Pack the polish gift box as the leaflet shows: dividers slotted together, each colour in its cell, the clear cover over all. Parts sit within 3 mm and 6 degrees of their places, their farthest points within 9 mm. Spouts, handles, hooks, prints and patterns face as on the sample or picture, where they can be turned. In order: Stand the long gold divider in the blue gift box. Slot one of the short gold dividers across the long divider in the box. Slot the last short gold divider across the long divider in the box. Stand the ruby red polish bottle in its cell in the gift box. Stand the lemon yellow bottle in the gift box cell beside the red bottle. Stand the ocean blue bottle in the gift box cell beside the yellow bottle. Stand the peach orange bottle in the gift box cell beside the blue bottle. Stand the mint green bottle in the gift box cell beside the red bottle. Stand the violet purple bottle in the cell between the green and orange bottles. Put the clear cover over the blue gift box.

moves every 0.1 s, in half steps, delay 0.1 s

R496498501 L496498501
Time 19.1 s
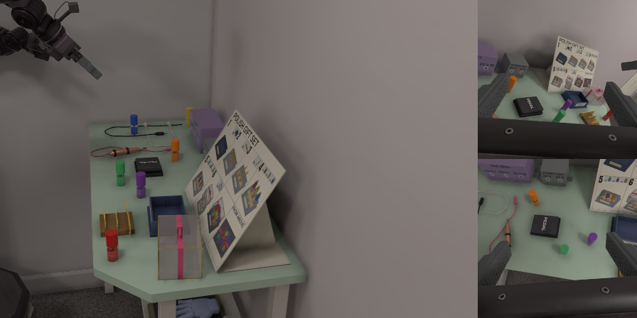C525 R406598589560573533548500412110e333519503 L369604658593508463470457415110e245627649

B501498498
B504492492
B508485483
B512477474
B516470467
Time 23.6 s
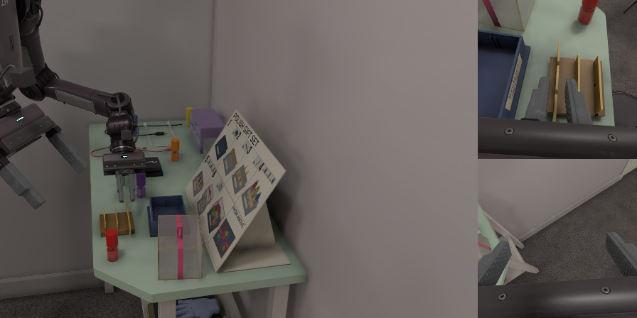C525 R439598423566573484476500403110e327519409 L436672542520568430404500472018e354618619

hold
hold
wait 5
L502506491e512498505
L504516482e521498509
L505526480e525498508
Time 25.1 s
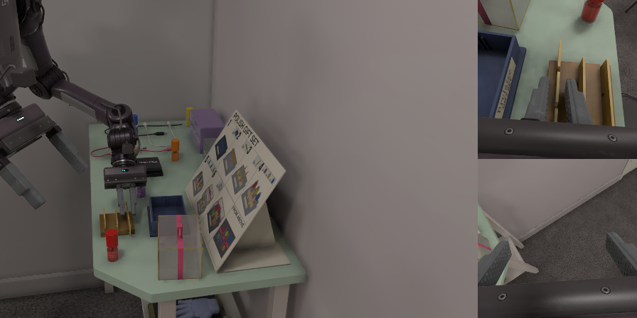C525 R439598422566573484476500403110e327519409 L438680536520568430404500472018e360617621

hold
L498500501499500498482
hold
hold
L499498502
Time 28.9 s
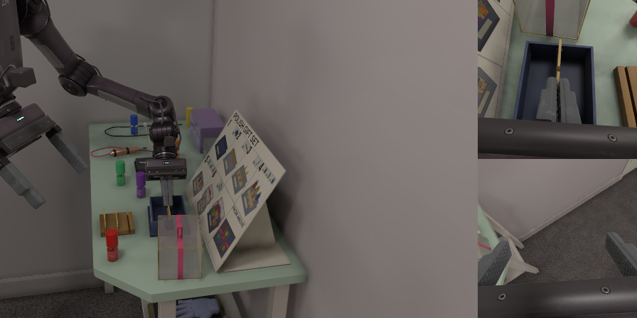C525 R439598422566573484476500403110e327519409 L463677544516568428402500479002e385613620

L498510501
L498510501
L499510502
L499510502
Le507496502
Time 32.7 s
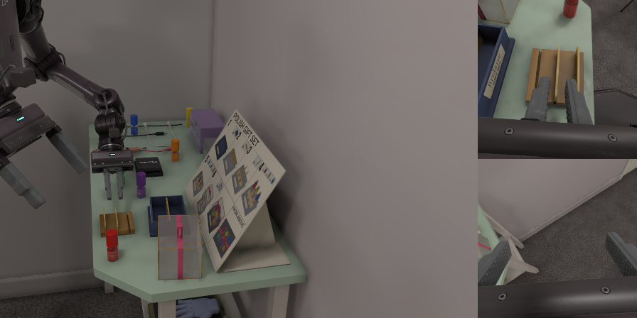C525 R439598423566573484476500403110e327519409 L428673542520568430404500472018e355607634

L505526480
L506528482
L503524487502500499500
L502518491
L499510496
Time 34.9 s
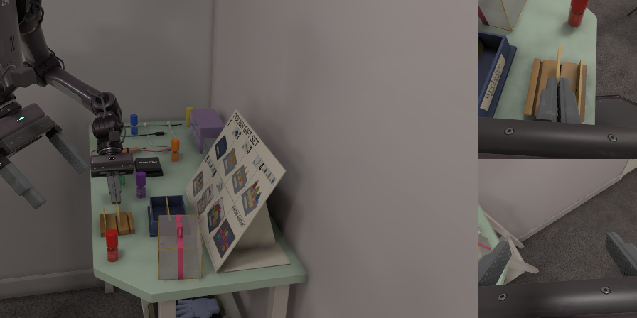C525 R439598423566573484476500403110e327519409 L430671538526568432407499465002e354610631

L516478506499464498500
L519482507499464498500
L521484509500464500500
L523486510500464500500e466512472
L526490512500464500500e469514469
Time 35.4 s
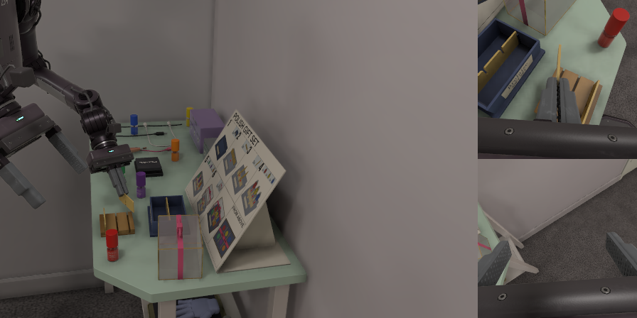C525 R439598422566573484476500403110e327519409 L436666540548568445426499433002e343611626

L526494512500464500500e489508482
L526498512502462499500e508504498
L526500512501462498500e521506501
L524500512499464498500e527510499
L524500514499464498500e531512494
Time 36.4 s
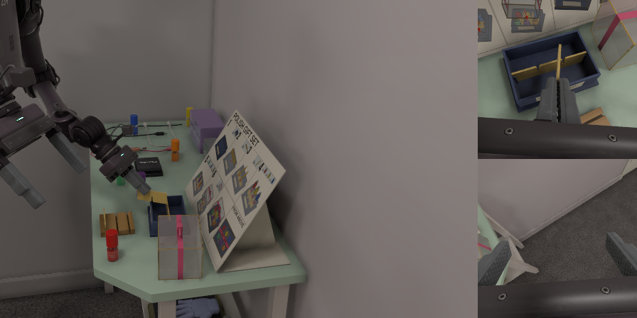C525 R439598422566573484476500403110e327519409 L450667545572569487483500401002e354617621

L521506515502464499500e558520460
L519506516502464499500e554518455
L518506514500468500500e551512459
L518506512500476500500e546506469
L517506510500484500500e537502482
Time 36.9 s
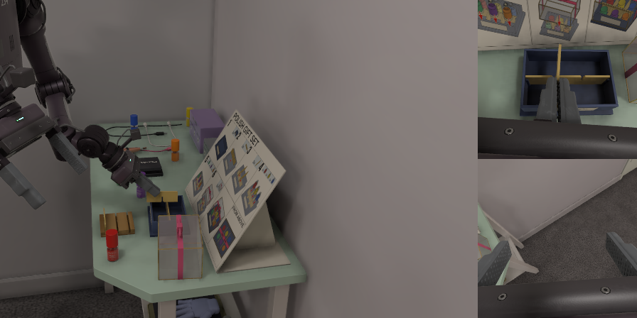C525 R439598422566573484476500403110e327519409 L456669549572568511515500401002e369621610

L515506509500490500500e525500491
L508504506e512498497
hold
hold
hold
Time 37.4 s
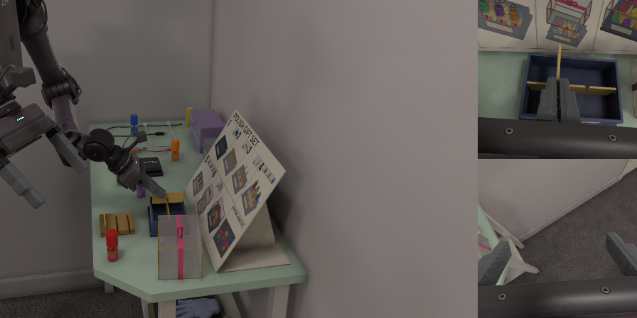C525 R439598422566573484476500403110e327519409 L459670550571569515521500402002e375621608

L498500501
L498504501
L498508501
L498510501
L498510501
L499510502
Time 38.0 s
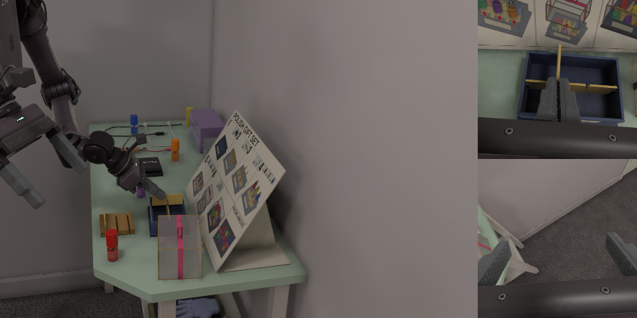C525 R439598422566573484476500403110e327519409 L459672549571568515521500402002e374621607

L499510502
L497510503
L497512503
L499512502
L499512502
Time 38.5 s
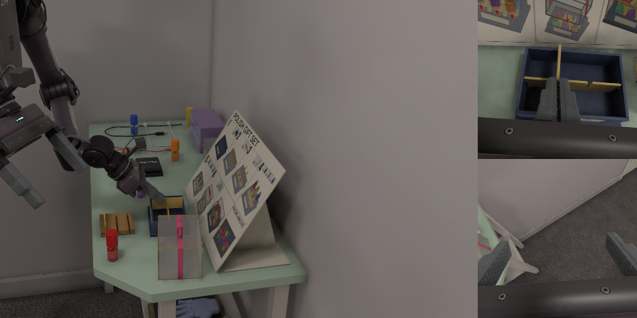C525 R439598422566573484476500403110e327519409 L459675550572568515521500402002e373622607

L499512502
L498512501
L498512501
L498512501
L498510501
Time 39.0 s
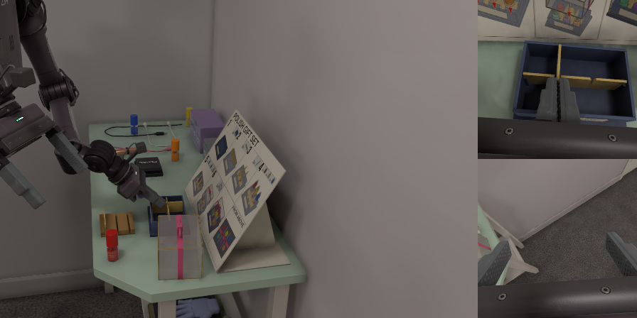C525 R439598422566573484476500403110e327519409 L459678550571568516521501402002e373622607

L498510501
hold
hold
L499500502500500500500
hold
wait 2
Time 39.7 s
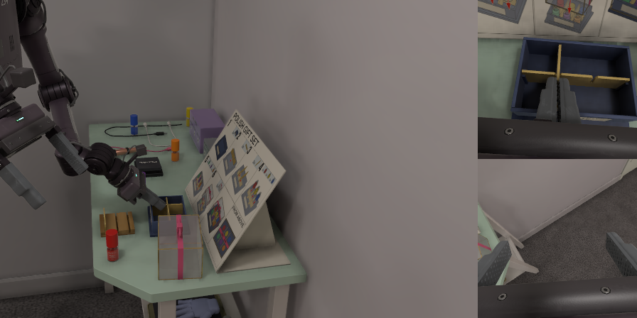C525 R439598422566573484476500403110e327519409 L459679550571568516521500402002e373622606

hold
hold
hold
hold
L499498502500500500512
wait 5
L498500501
hold
hold
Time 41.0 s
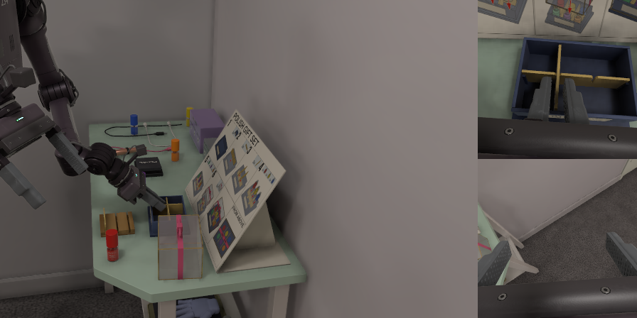C525 R439598422566573484476500403110e327519409 L459679550571568516521500402014e373622606

L498488501
L496474501500500500504
L496456501498502501500
L494442502500508500500e517486526
L485454500500518500500e515476550
L478474495499528498500e496472563
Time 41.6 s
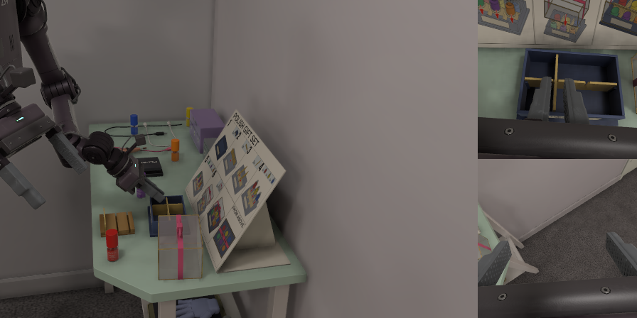C525 R439598422566573484476500403110e327519409 L458671549572569513518500402014e375620610

L474486495499534498500
L471492493500536500500
L471496491500536500500
L471498491498536501500
L471500491498536501500
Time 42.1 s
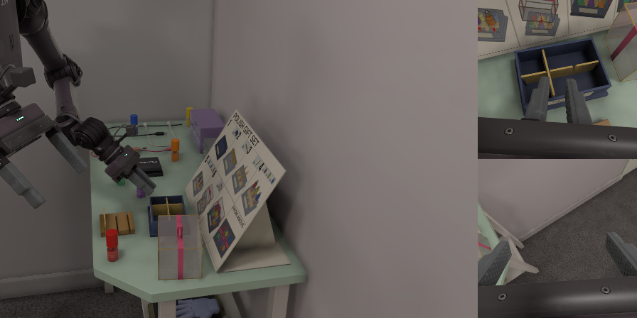C525 R439598423566573484476500403110e327519409 L452667547573568491487501401018e371612627

L471502493500536500500
L471502493500536500500
L469504494498536501500
L467504494498536501500
L469504494500536500500
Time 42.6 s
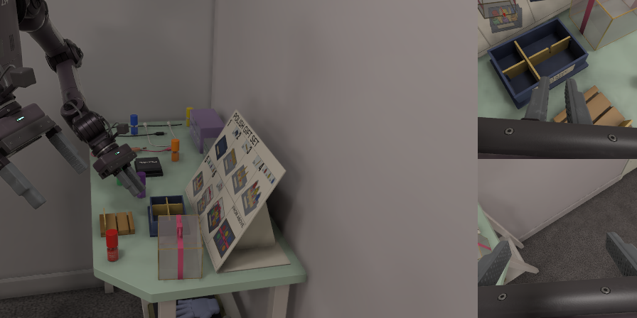C525 R439598422566573484476500403110e327519409 L444667545565568467454500411018e369601639

L469504494500536500500
L469504494500536500500
L467506494500536500500
L467506494498536501500
L467506494498536501500
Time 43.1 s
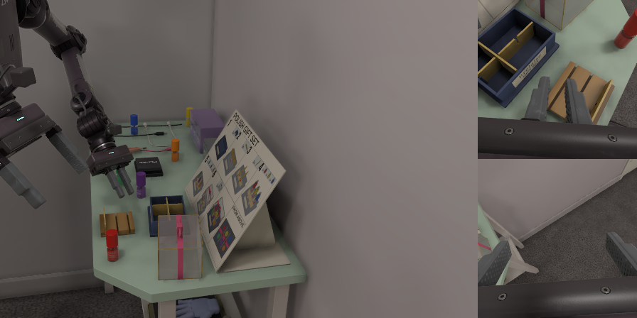C525 R439598423566573484476500403110e327519409 L435669543550568447427500432018e371592645

L468506496500534500500
L468506496500534500500
L468506498500534500500
L468506498500530500500
L470506498500524500500
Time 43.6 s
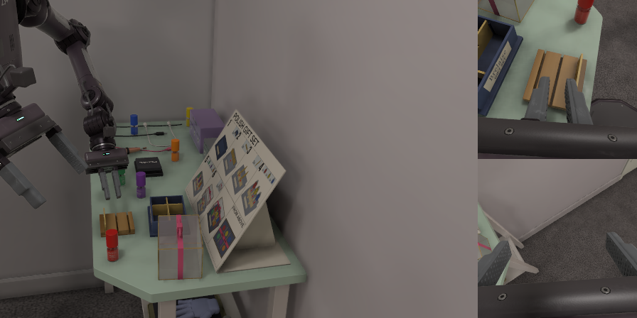C525 R439598423566573484476500403110e327519409 L427671542529568433408500460018e374588648

L473506499500514500500
L477506498500508500500
hold
L496500499
hold
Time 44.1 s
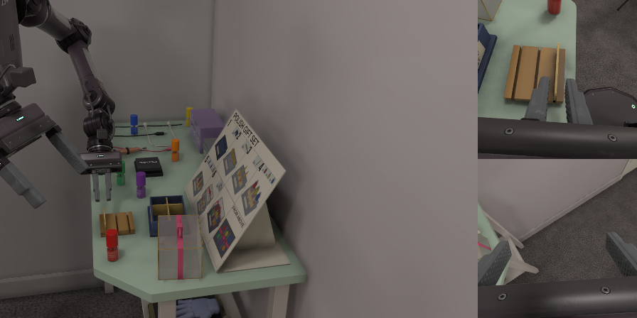C525 R439598423566573484476500403110e327519409 L421672541520568430404500472018e374588648

hold
L502508493
L504516484
L505522480
L506526482
L505524486
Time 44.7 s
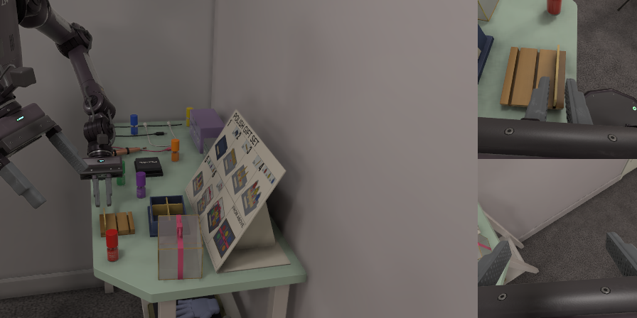C525 R439598423566573484476500403110e327519409 L422676537520568430404500472018e376593644

L502518491
L499510496
hold
hold
L498498501500500500482
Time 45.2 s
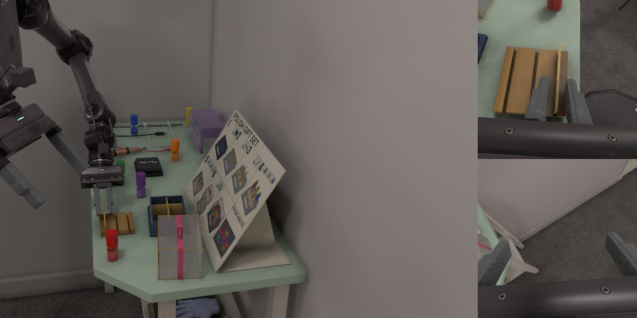C525 R439598423566573484476500403110e327519409 L422680536520568430404500472018e376596642

hold
hold
hold
hold
hold
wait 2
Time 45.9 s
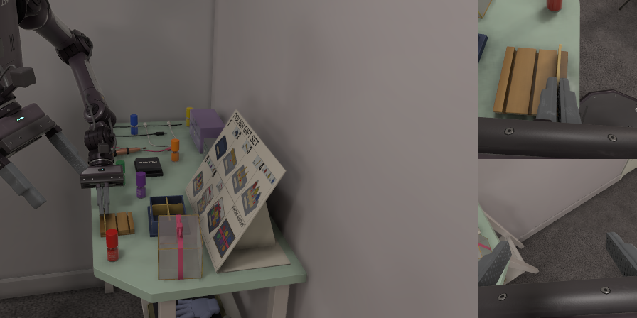C525 R439598423566573484476500403110e327519409 L422680535520568430404500472002e376596642

L499488502
L499476502
L501468502500498500500
L504466501500496500500
L515468500500486500500
L525474502498476501500
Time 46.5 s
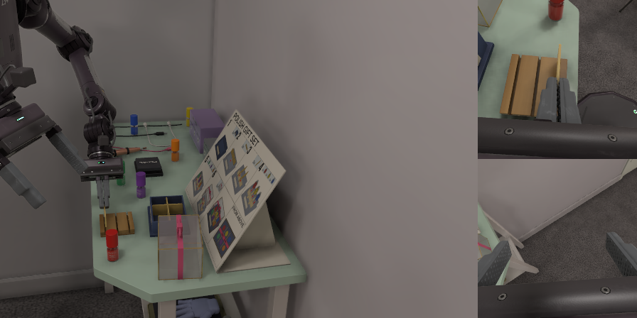C525 R439598423566573484476500403110e327519409 L423674536521568430404500471002e376593644

L530482502499470498500
L530486502499464498500
L530490502500462500500
L532490502500464500500
L532490502500464500500
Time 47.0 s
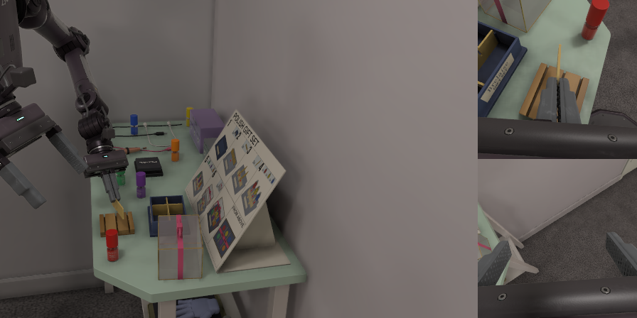C525 R439598423566573484476500403110e327519409 L431669536541568439417500444002e373594644

L530494504500464500500
L530494504499464498500
L530494504499462498500
L530494504502462499500
L530494504502464499500
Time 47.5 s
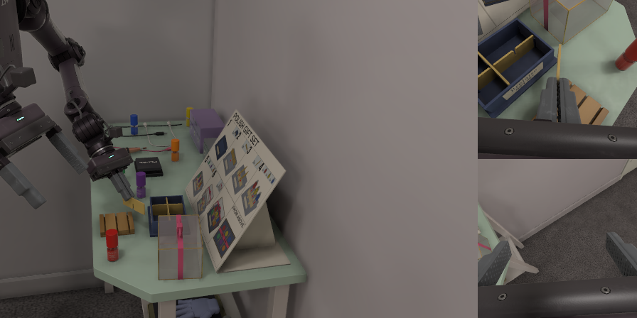C525 R439598423566573484476500403110e327519409 L441667536561568459445500417002e370604636

L531494506500464500500
L529494507499464498500
L529496507499464498500
L529498507500462500500
L529498507502462499500
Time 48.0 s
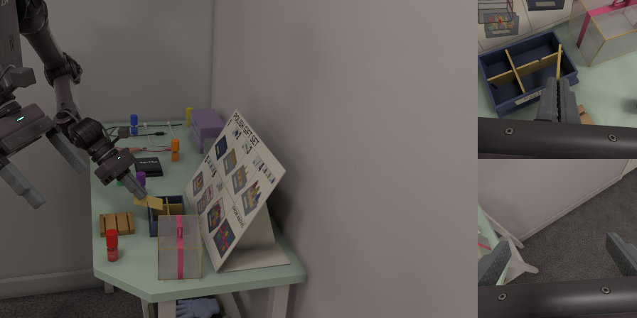C525 R439598422566573484476500403110e327519409 L450666538571568483477500403002e372615622

L528498505502464499500e541528435
L527500507500464500500e554516440
L527502507500464500500e561508440
L524506506500468500500e558500445
L520510505500476500500e547496459
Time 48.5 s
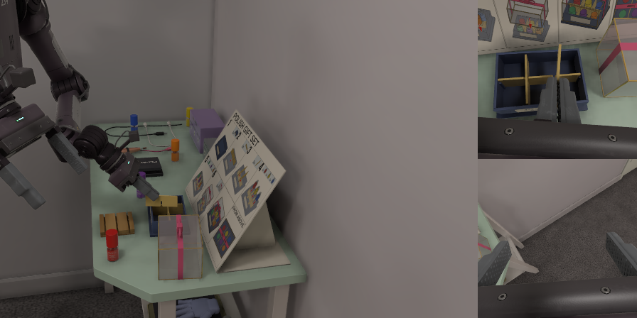C525 R439598422566573484476500403110e327519409 L458667539573568508511500401002e386619606

L514514505500484500500e528498474
L507516504500492500500e513498486
L501510504e505498495
L499502502
hold
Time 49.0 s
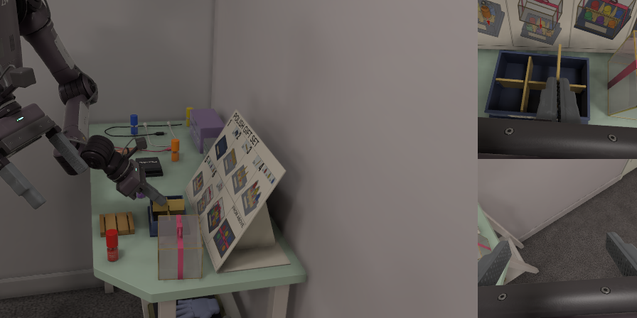C525 R439598422566573484476500403110e327519409 L461670539571568516521500402002e390618603

hold
hold
L498502501
L498506501
L499508502
L499510502
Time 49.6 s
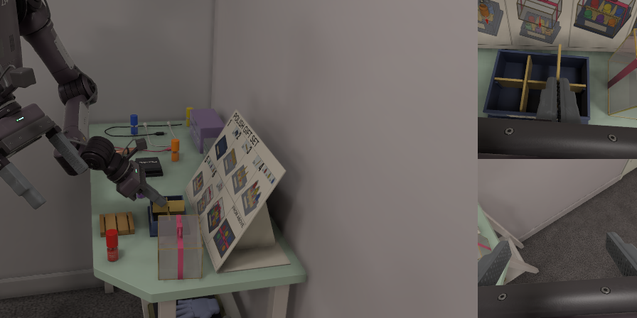C525 R439598422566573484476500403110e327519409 L461671539571568516521500402002e389618603

L499510502
L498510501
L498510501
L498510501
L499510502
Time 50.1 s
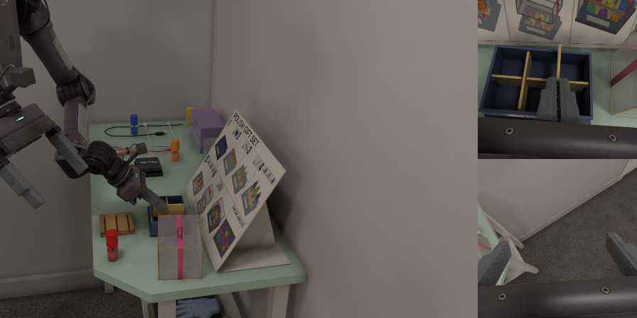C525 R439598422566573484476500403110e327519409 L461674539571568516521500402002e388619602

L499512502
L499512502500500500500
L498512501
L498512501
L499514502
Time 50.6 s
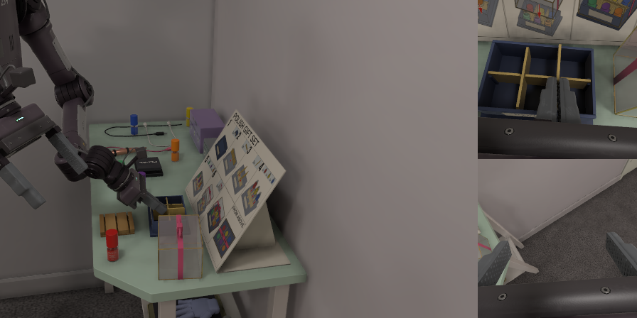C525 R439598422566573484476500403110e327519409 L461677539572568516521500402002e387620601

L499512502
L497510503
L498506501
L498504501
hold
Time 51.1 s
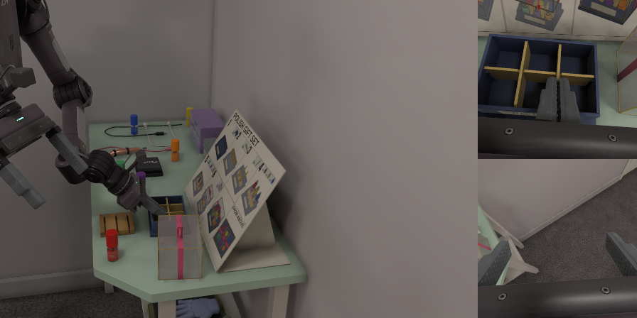C525 R439598422566573484476500403110e327519409 L461679539572568516521500402002e386620601

hold
L501500502500500500500
hold
hold
hold
L499498502
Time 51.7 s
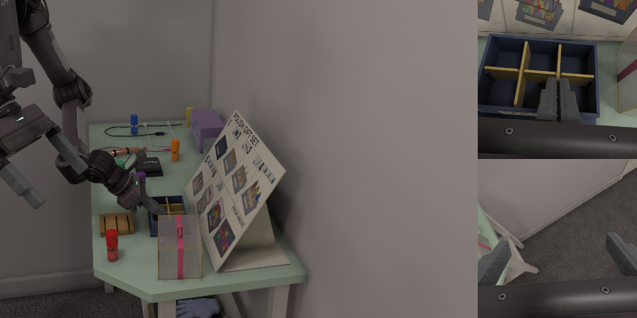C525 R439598422566573484476500403110e327519409 L461679539572568516522500402002e386620601

hold
hold
hold
L498498501500500500512
hold
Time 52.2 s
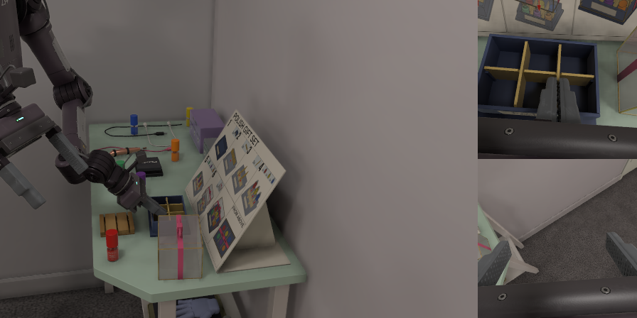C525 R439598422566573484476500403110e327519409 L461679539572568516521500402002e386620601

hold
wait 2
L499500502
hold
hold
L498490501
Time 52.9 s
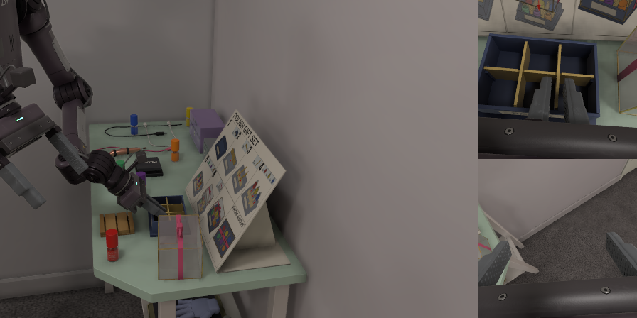C525 R439598422566573484476500403110e327519409 L461679539572568516521500402014e386620601

L498478501500500500538
L496458499500502500500
L492440494500506500500e535482514
L481436474499516498500e557468518
L464442452499526498500e568458515
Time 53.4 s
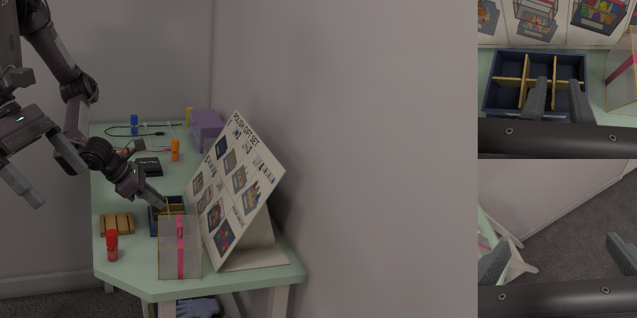C525 R439598422566573484476500403110e327519409 L459667536573568511515500401038e394616604

L452460438499530498500e565458503
L446478430499532498500e558464491
L443490426499532498500e537480482
L443498424499532498500e511498478
L443504424499532498500e494510479
